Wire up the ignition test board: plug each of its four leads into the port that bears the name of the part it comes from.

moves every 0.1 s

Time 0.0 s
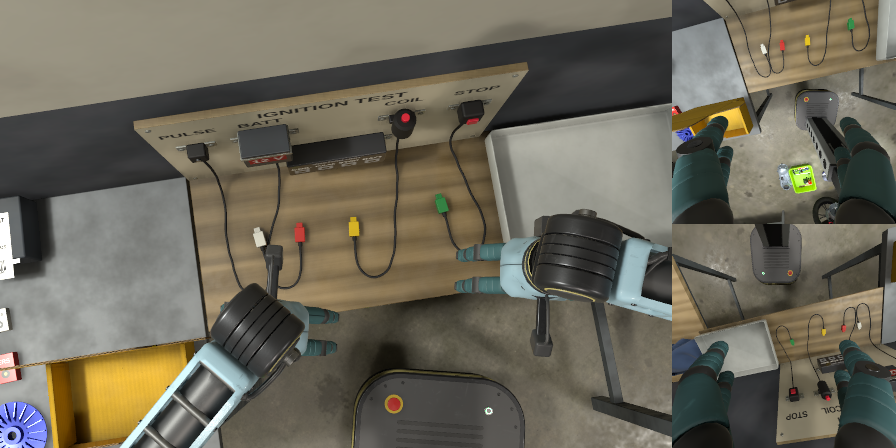C582 R554719265500600500400500508112t519434631i519566631m481566631r481434631e625677238 L482729250500600500600500492112t519566631i519434631m481434631r481566631e439686188

R501500499 L501499498
B498496500
B492487500
R503499497 B483474500
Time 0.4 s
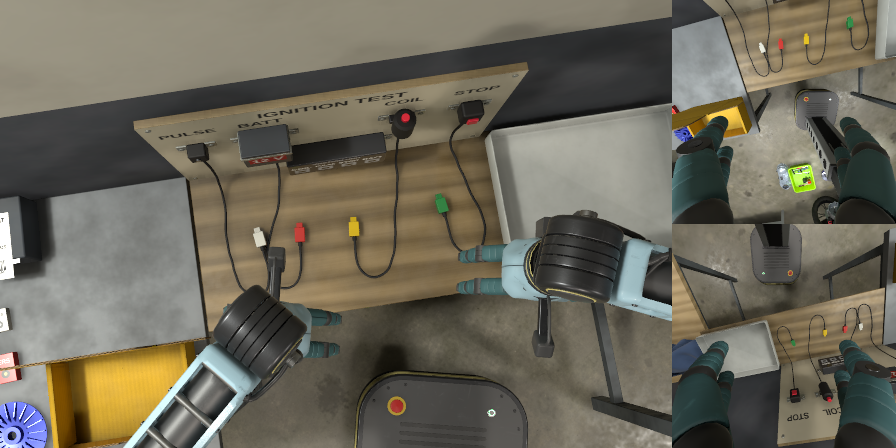C582 R555720265501600500400501508112t519434631i519566631m481566631r481434631e627677237 L482730249501600499600499492112t519566631i519434631m481434631r481566631e441686186

B475463500
B470454500
B467449500
B467449499
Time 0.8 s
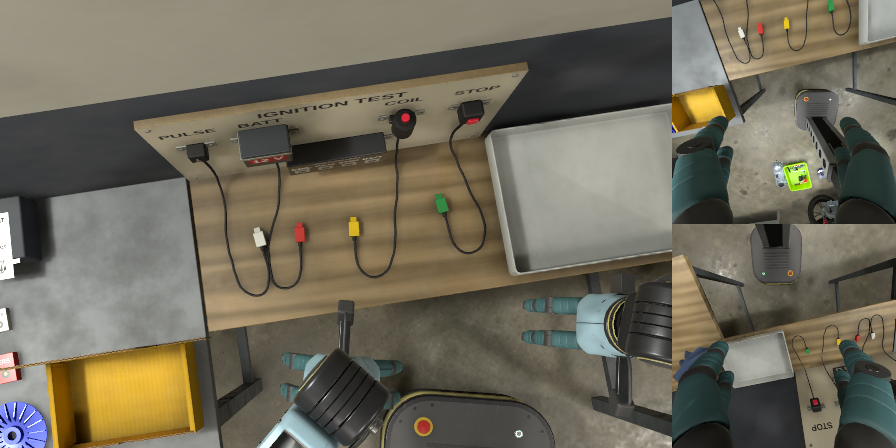C582 R577719248500600500400500508112t519434631i519566631m481566631r481434631e645677224 L504728232500600500600500492112t519566631i519434631m481434631r481566631e457686173

B470453499
B475461500
L496502503 B482471500
B490484500
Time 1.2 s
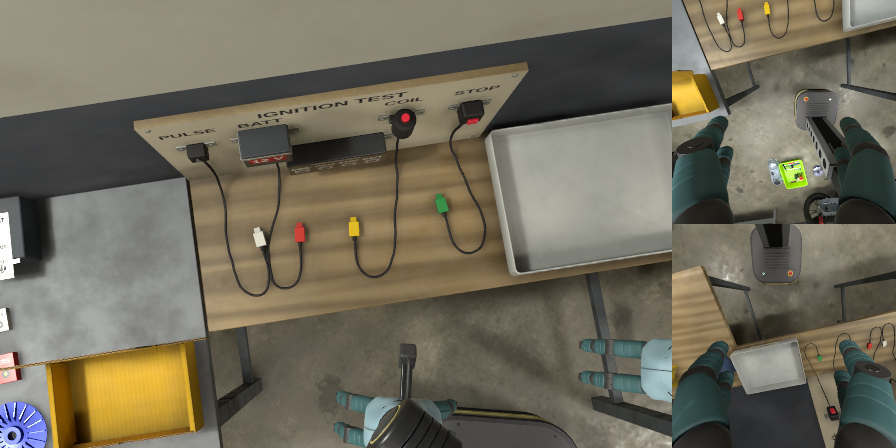C582 R591719238500600500400500508112t519434631i519566631m481566631r481434631e659678212 L518729222500600500600500492112t519566631i519434631m481434631r481566631e473686162

hold
hold
hold
hold
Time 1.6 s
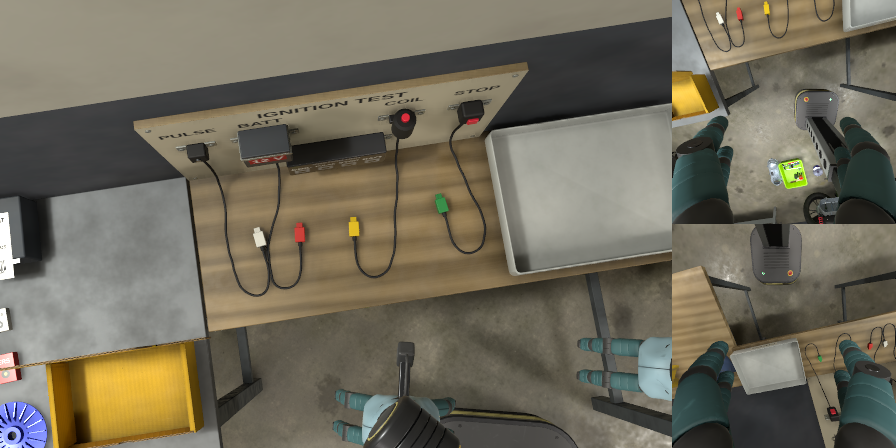C582 R589720239500600500400500508112t519434631i519566631m481566631r481434631e661678211 L517730223500600499600500492112t519566631i519434631m481434631r481566631e475686161

hold
hold
hold
hold
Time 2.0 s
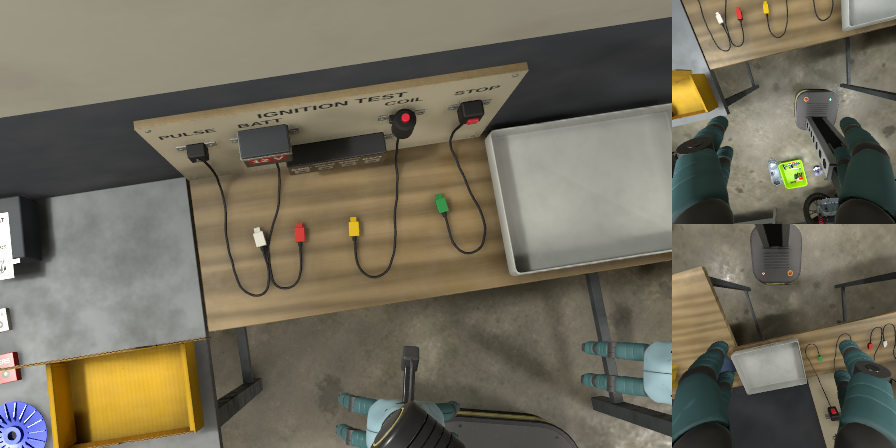C582 R591719238500600500400500508112t519434631i519566631m481566631r481434631e661677211 L518729222500600500600500492112t519566631i519434631m481434631r481566631e475686161

hold
hold
L503501503502501499500
L509504514506504495500
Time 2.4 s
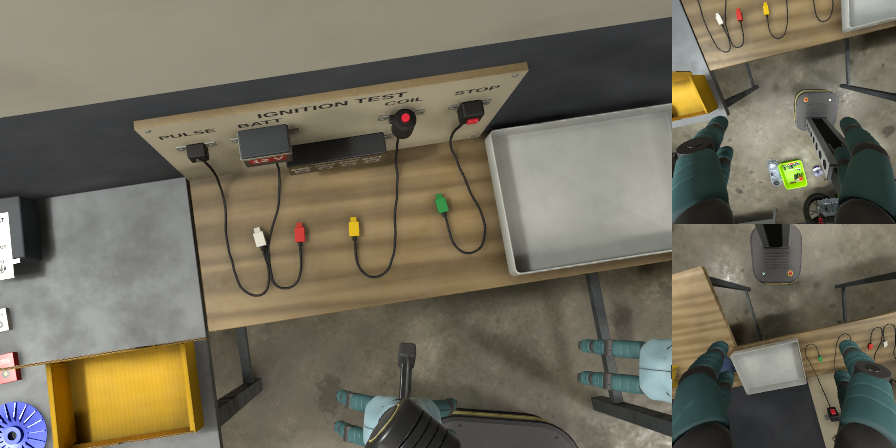C582 R590719238500600500400500508112t519434631i519566631m481566631r481434631e661677211 L518729223501600501600499491112t519566631i519434631m481434631r481566631e475686161

L515510532511507490500
L521516553518510484500e495533522
L524522572525511479500e496547525
L524526586532510475500e498561524
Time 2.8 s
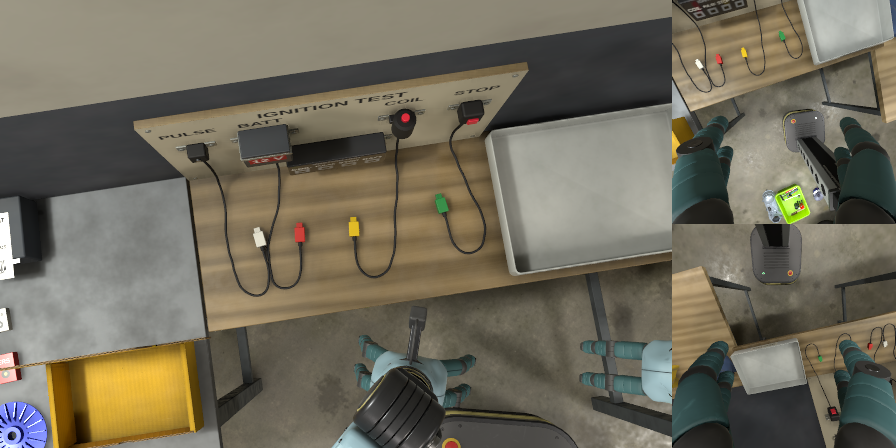C582 R590719238500600500400500508112t519434631i519566631m481566631r481434631e661677211 L525735241520596519596484479112t519566631i519434631m481434631r481566631e473696167

L517531594538507473500e503575519
L504537595543501475500e510586510
L483547588544494480500e518591496
L459561572543485488500e526592481
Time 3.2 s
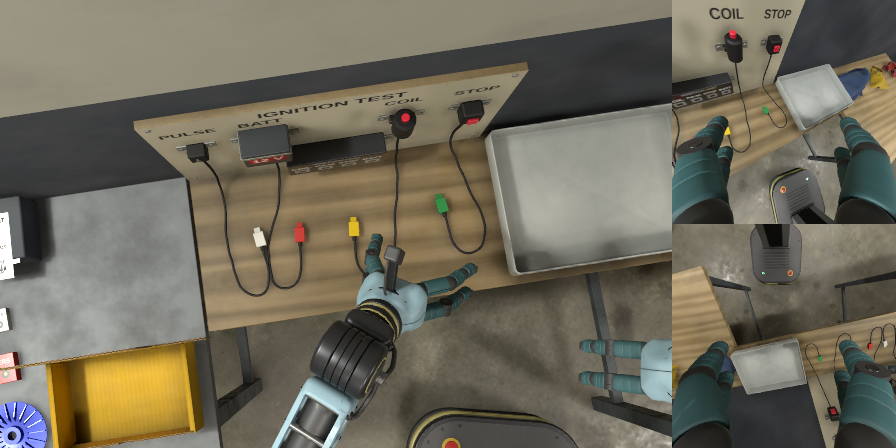C582 R590719238500600500400500508112t519434631i519566631m481566631r481434631e661677211 L527745270544574551589470467112t519566631i519434631m481434631r481566631e475721172

L438577549539478496500e533587467
L423590521533473505500e539578455
L419597494525472511500e542564450
L423595471517473516500e542550449
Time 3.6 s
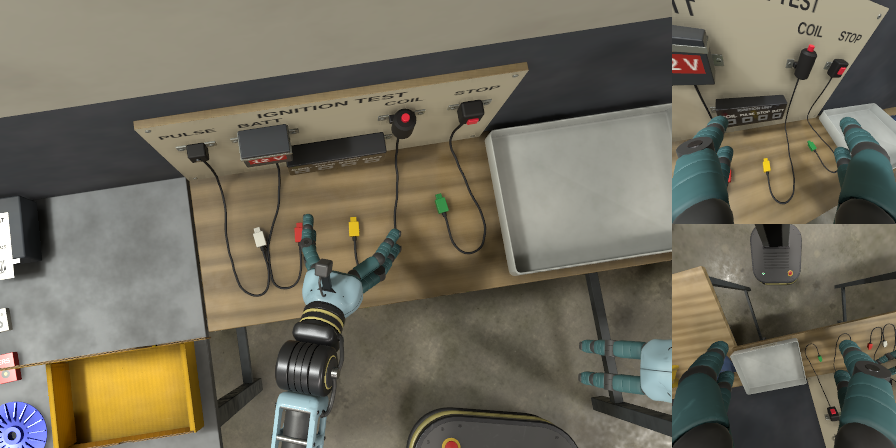C582 R590719238500600500400500508112t519434631i519566631m481566631r481434631e661677211 L502775282524545586597482483112t519566631i519434631m481434631r481566631e486747160

L435585458510477517500e539537454
L451567456505482516500
L467546465502487512500
L483526479
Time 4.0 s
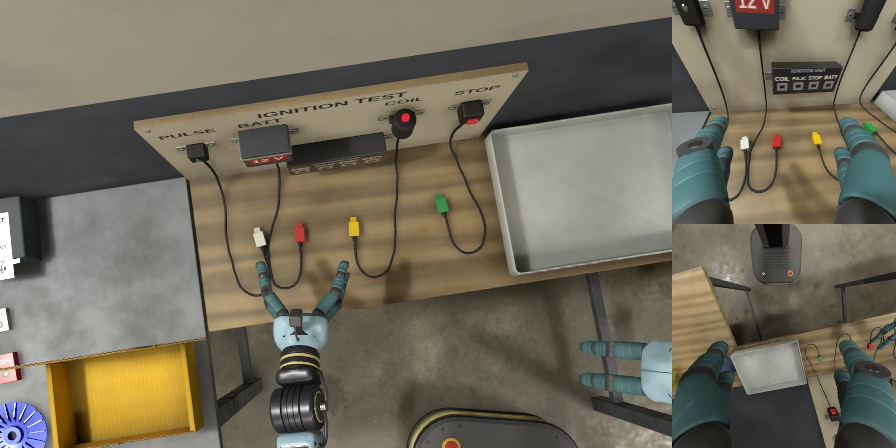C582 R590719238500600500400500508112t519434631i519566631m481566631r481434631e661677211 L485796270500541591600498501112t519566631i519434631m481434631r481566631e496756146

hold
hold
hold
hold
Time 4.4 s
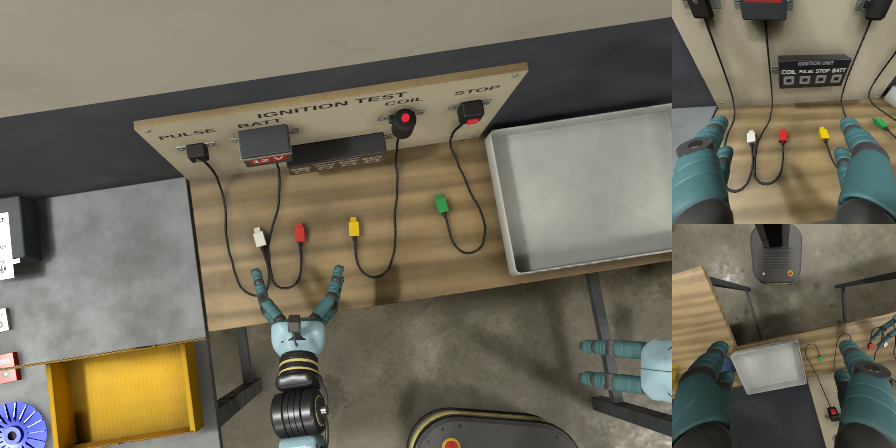C582 R590719238500600500400500508112t519434631i519566631m481566631r481434631e661678211 L484798269497541591600499503112t519566631i519434631m481434631r481566631e498758145

hold
hold
L501498498
L502497498
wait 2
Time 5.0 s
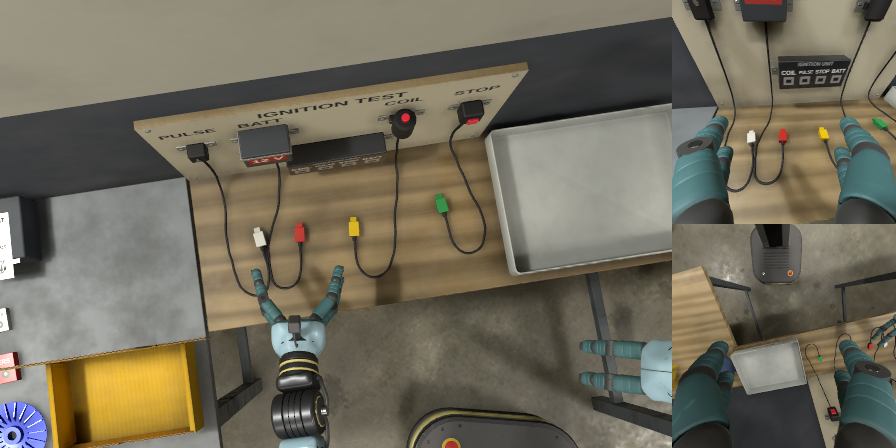C582 R590719238500600500400500508112t519434631i519566631m481566631r481434631e661677211 L484797269497541591600500503112t519566631i519434631m481434631r481566631e499758144

L501499498
hold
hold
L501504502500500501500t500497500i500504500m500504500r500496500
L500509504t500488500i500512500m500512500r500488500
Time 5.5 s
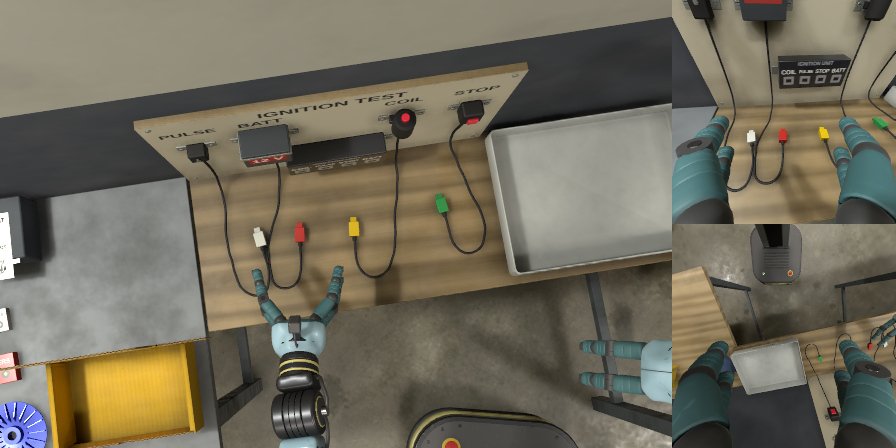C582 R590719238500600500400500508112t519434631i519566631m481566631r481434631e661677211 L484798269497541591600500503112t519565631i519435631m481435631r481565631e499758145

L500515508t500488500i500512500m500512500r500488500
L500518510t500489500i500511500m500511500r500489500
L500521511t500489500i500511500m500511500r500489500
L500522511t500489500i500511500m500511500r500489500
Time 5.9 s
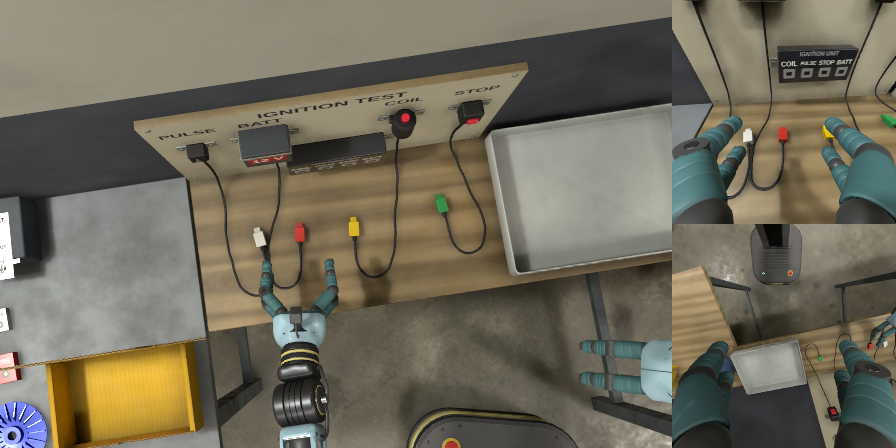C582 R590719238500600500400500508112t519434631i519566631m481566631r481434631e661677211 L484804272497541591600500503086t519550631i519449631m481449631r481551631e497758149

L500521511t500489500i500511500m500511500r500489500
L500521510500499500500t500489500i500511500m500511500r500489500
L500517508t500489500i500511500m500511500r500489500
L500513506t500489500i500511500m500511500r500489500
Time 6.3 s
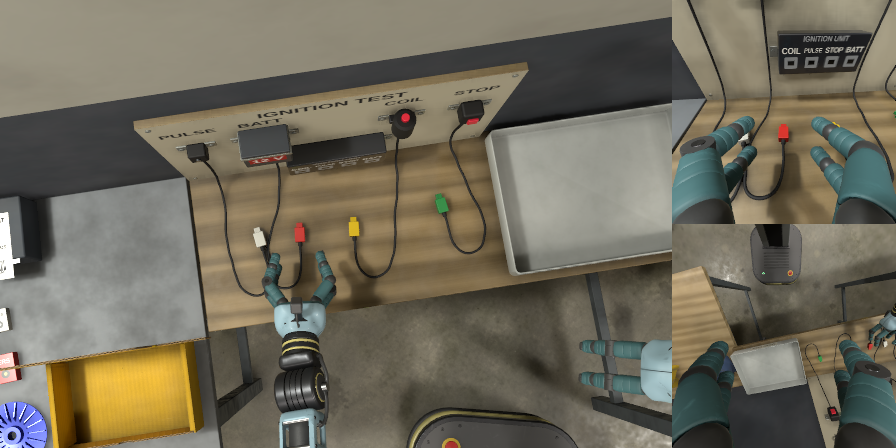C582 R590719238500600500400500508112t519434631i519566631m481566631r481434631e661677211 L484812276497540591600500504055t519534631i519463632m481463632r481537632e495757156

L500507503t500488500i500512500m500512500r500488500
Lt500488500i500512500m500512500r500488500
Lt500494500i500513500m500513500r500487500
Lt500494499i500506499m500506499r500494499
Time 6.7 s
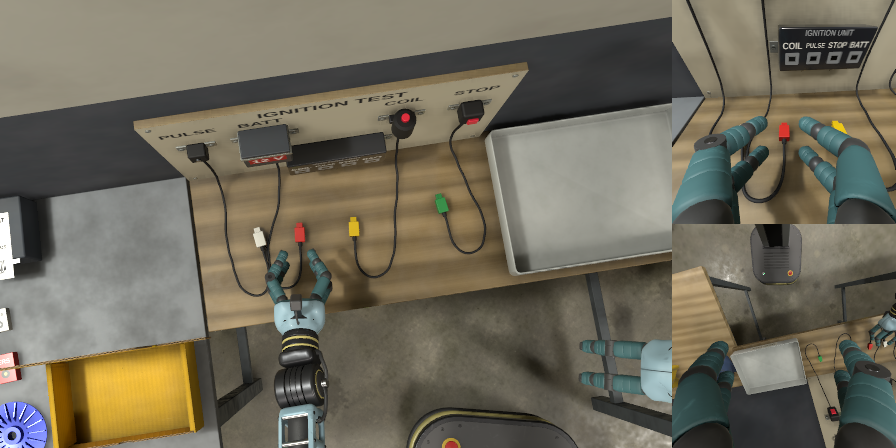C582 R590719238500600500400500508112t519434631i519566631m481566631r481434631e661677211 L483813277496541591600500504030t519523631i519477632m481477632r481523632e494755159

Lt500498499
Lt500491498i500510497m500510497r500490497
Lt500496499i500508498m500508498r500492498
Lt500488496i500520493m500520493r500480493
